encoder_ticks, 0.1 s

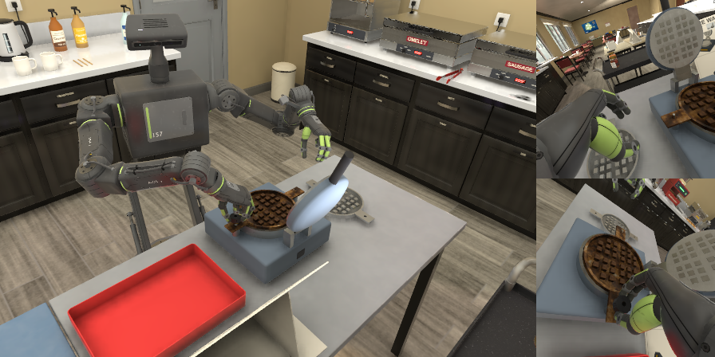R joints 81 11 -66 69 93 -76 -32, 530 59 159, 0 0 -100, 7 100 0, 23, tips 15 29 124, 23 67 125, 6 66 125, -10 40 59, -21 41 53. L joints -5 55 42 132 64 -84 40, 398 393 206, 33 -28 -90, -92 -31 -24, 47, tips 15 -16 124, 24 -78 125, 6 -78 125, -10 -40 66, -21 -39 60. Torso joints 353. Base. Camera 1320 -273 877, -73 40 -56, 45 89 4
2975,2174,1301,2829,3105,1185,1682,23,15,29,124,23,67,125,6,66,125,-10,40,59,-21,41,53,1987,2674,2524,3548,2780,1093,2499,47,15,-16,124,24,-78,125,6,-78,125,-10,-40,66,-21,-39,60,353,0,0,2048

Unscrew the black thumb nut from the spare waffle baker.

2983,2143,1315,2759,3146,1132,1549,8,16,40,121,22,60,124,6,59,123,-10,41,57,-21,41,51,1987,2674,2524,3549,2780,1093,2500,47,15,-16,124,24,-78,125,7,-78,125,-10,-40,67,-21,-39,60,353,0,0,2048
